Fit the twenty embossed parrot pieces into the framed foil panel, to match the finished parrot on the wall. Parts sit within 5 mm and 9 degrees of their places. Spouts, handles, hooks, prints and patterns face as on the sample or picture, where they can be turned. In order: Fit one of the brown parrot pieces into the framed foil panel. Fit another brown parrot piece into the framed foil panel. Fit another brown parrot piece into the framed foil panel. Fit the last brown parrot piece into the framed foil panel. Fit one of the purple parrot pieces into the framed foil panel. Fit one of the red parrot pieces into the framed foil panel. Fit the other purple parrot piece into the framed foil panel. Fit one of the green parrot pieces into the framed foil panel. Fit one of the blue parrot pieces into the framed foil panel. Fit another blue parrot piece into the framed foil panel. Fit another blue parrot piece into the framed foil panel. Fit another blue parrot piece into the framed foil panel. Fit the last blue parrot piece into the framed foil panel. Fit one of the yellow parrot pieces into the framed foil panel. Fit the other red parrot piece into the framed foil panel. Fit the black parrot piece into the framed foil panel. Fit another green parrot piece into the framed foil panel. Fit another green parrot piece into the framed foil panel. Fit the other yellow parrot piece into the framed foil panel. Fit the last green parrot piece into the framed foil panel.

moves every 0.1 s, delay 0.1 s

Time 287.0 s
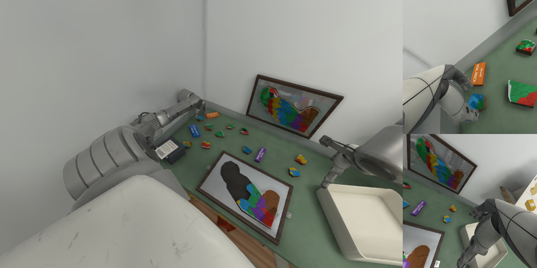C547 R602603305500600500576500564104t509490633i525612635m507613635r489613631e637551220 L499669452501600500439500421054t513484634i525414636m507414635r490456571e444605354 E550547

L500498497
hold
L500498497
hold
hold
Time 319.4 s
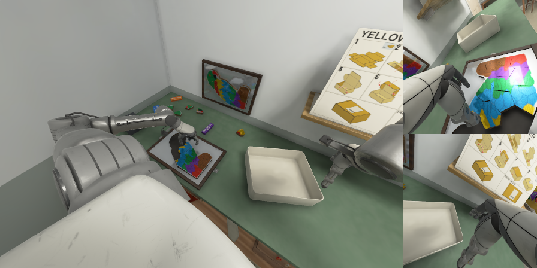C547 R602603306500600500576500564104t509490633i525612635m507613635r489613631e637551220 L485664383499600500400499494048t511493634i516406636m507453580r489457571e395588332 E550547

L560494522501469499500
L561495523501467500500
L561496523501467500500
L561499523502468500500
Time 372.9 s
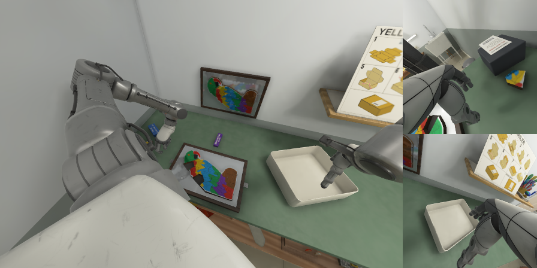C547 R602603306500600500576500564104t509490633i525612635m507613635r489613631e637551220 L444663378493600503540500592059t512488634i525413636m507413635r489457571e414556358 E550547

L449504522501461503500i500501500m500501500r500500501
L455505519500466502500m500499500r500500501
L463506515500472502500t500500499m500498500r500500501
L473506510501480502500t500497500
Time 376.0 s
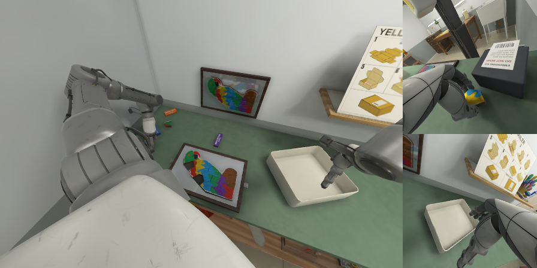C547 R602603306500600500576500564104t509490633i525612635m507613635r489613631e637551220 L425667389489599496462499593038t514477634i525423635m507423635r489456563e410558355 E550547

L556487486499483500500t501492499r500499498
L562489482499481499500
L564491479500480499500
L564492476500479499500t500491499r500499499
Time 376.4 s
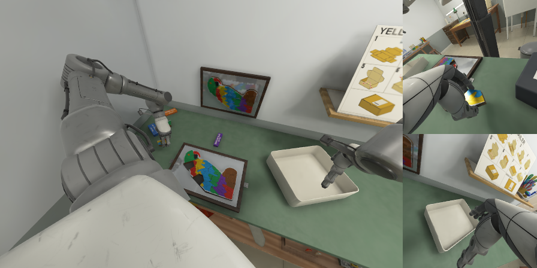C547 R602603306500600500576500564104t509490633i525612635m507613635r489613631e637551220 L448662383489599493441499580038t514477634i525424635m507423635r489455561e411552356 E550547

L564494473500478499500
L564496471500478499500
L563497469500478499500t500492498e507500505
L560498466500478499500
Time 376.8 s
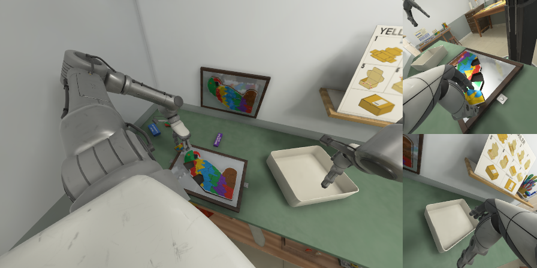C547 R602603306500600500576500564104t509490633i525612635m507613635r489613631e637551220 L475660372491599490419499559038t514477634i525424635m507423635r489454560e412549356 E550547

L558499465501479498500
L550500467501482498500
L542499470501484498500
L538499472500485499500
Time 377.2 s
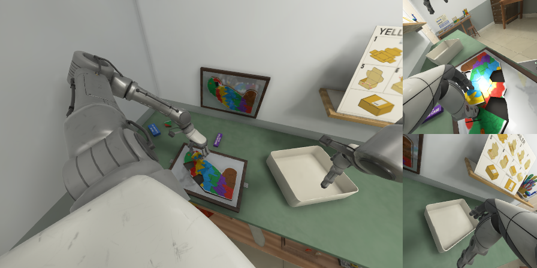C547 R602603306500600500576500564104t509490633i525612635m507613635r489613631e637551220 L499661357495599489405498531038t514477634i525424635m507423635r489454560e415551359 E550547

L538500469500486498500e499532498
L537501467500487498500e492554489
L536501466500486498500e490567482
L540502462501483499500
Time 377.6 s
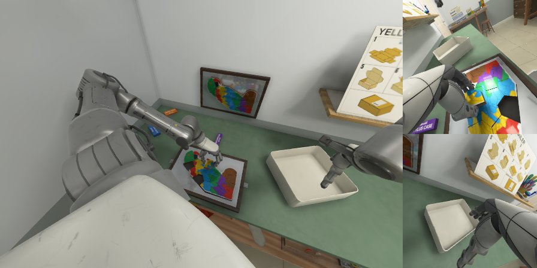C547 R602603306500600500576500564104t509490633i525612635m507613635r489613631e637551220 L515661345498599487401499512038t514477634i525424635m507423635r489454560e413570356 E550547

L546502456501480499500t500492499
L548503452501479499500t500492499
L546503451501479499500t500492499
L539503455501482499500t500491499
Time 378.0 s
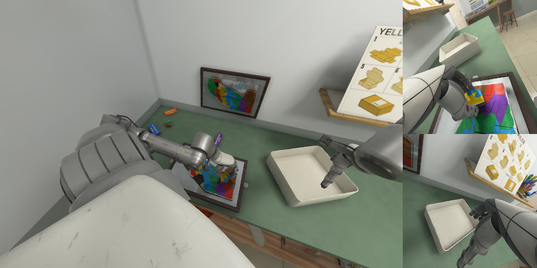C547 R602603306500600500576500564104t509490633i525612635m507613635r489613631e637551221 L531662329501599487401499487038t514477634i525424635m507423635r489454560e417598346 E550547

L531503461501485500500t500491499e535563455
L522504470501489500500t500491499e529546462
L515504478501493500500t500492499e521529473
L508503488t500492499
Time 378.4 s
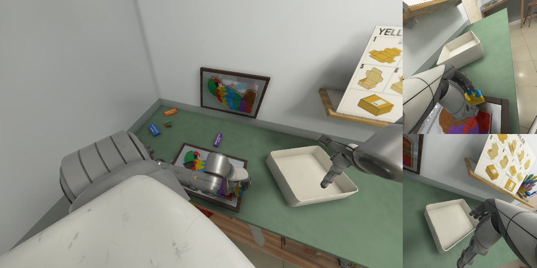C547 R601603306500600500576500564104t509490633i525612635m507613635r489613631e636551221 L544664314504599488406500467038t514477634i525424635m507423635r489454560e432628326 E550547

L503501495t500491498
Lt500491498
Lt500491498
Lt500492499
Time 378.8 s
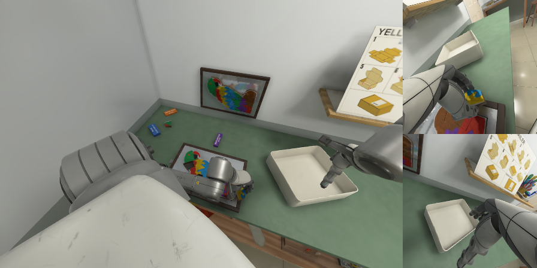C547 R602603306500600500576500564104t509490633i525612635m507613635r489613631e636551221 L545665313504599489406500466038t514477634i525424635m507423635r489454560e433629325 E550547

L499499499500499500500t500492499
Lt500492499
Lt500491499
Lt500491499
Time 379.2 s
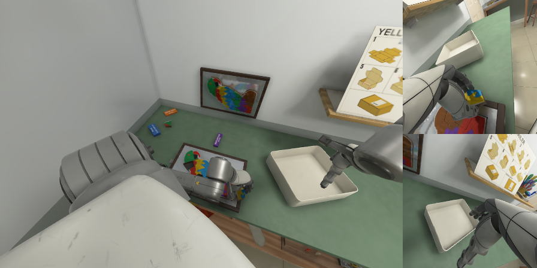C547 R601603306500600500576500564104t509490633i525612635m507613635r489613631e636551221 L544665313504599489406500465038t514477634i525424635m507423635r489454560e433629325 E550547

Lt500491499
L500500499t500491498
Lt500491498
Lt500492498
Lt500492499
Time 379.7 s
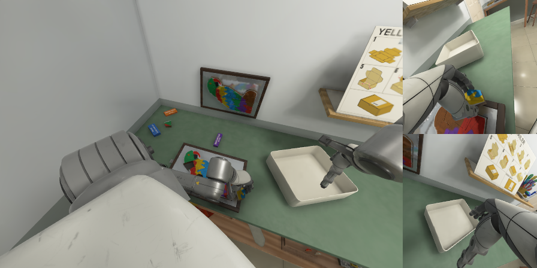C547 R602603306500600500576500564104t509490633i525612635m507613635r489613631e636551221 L545665313504599489406500465038t514477634i525424635m507423635r489454560e433629324 E550547

Lt500492499
Lt500491499
Lt500491499 B500500503
Lt500491499 B500500512
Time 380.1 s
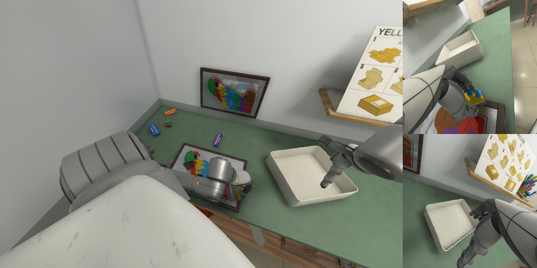C547 R602603306500600500576500564104t509490633i525612635m507613635r489613631e636551221 L545665313504599489406500465038t514477634i525424635m507423635r489454560e433629324 E550547

Lt500491498 B500500526
Lt500491498 B501500541
Lt500492498 B501500554
Lt500492499 B501501564
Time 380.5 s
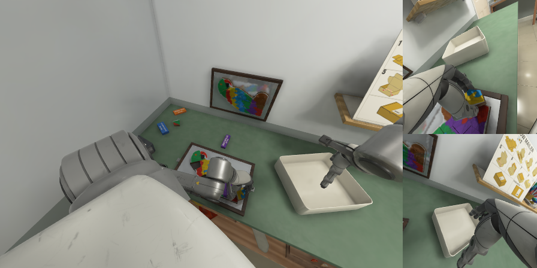C547 R601603306500600500576500564104t509490633i525612635m507613635r489613631e636551221 L544665313504599489406500465038t514477634i525424635m507423635r489454560e433629325 E550547

Lt500492499 B501501570
Lt500491499 B501501574
Lt500491499 B501500575
Lt500491499 B501500573
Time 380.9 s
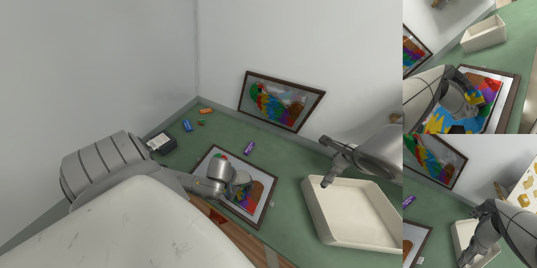C547 R601603306500600500576500564104t509490633i525612635m507613635r489613631e636551217 L544665313504599488406500465038t514477634i525424635m507423635r489454560e436629326 E550547

Lt500491498 B501500566
Lt500491498 B501501557
Lt500491498 B501501545
Lt500492499 B500500531
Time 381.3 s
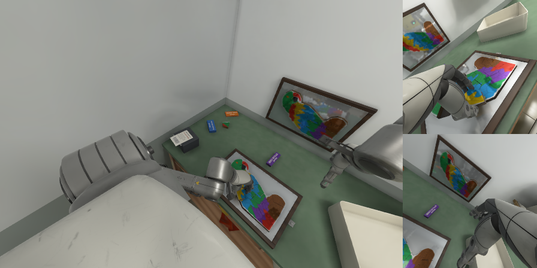C547 R601603306500600500576500564104t509490633i525612635m507613635r489613631e636551218 L545665313504599488406500465038t514477634i525424635m507423635r489454560e435629325 E550547

Lt500492499 B500500517
Lt500492499
Lt500491499
Lt500491498
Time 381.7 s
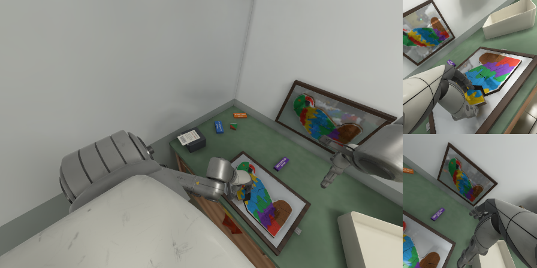C547 R602603306500600500576500564104t509490633i525612635m507613635r489613631e637551221 L545665313504599489406500465038t514477634i525424635m507423635r489454560e433629324 E550547

Lt500491498
Lt500491498
Lt500492499
Lt500492499
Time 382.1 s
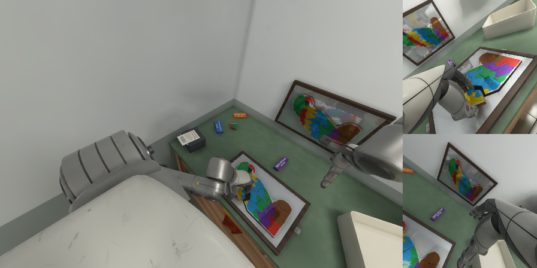C547 R602603306500600500576500564104t509490633i525612635m507613635r489613631e636551221 L545665313504599489406500465038t514477634i525424635m507423635r489454560e433629324 E550547

Lt500492499
Lt500491499
Lt500491499
L499501499t500491498
L499508498500501500500t500491498
